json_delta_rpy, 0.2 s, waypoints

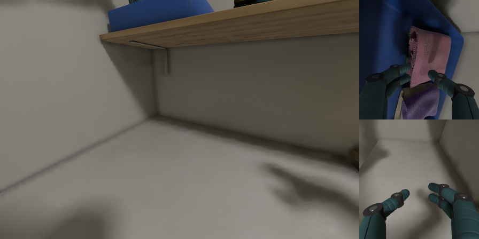R 454 -227 982, 16 80 -58, 99 -11 13, 36, tips 0 -27 145, 12 26 147, -12 25 147. L 657 406 1249, 61 11 -78, 77 14 62, 33, tips 0 26 145, 12 -24 146, -12 -24 147. Base. Head 26 24. Camera 191 40 1073, 82 40 -41, 43 -90 0

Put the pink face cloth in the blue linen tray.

{"right": {"thumb": {"thumb_x": 0.0, "thumb_y": 0.1, "thumb_z": -0.1}, "index": {"index_x": 0.0, "index_y": 0.3, "index_z": -0.1}, "middle": {"middle_x": 0.0, "middle_y": 0.6, "middle_z": 0.1}}, "left": {"position": {"x": -4.1, "y": -0.8, "z": 3.0}, "rotation": {"roll": 0.0, "pitch": 0.2, "yaw": 0.0}, "thumb": {"thumb_x": 0.0, "thumb_y": 0.0, "thumb_z": 0.1}, "index": {"index_x": 0.0, "index_y": -0.3, "index_z": 0.1}, "middle": {"middle_x": 0.0, "middle_y": -0.1, "middle_z": 0.1}}, "base": {"forward": -0.2, "left": -0.1, "turn_left": 0.0}}
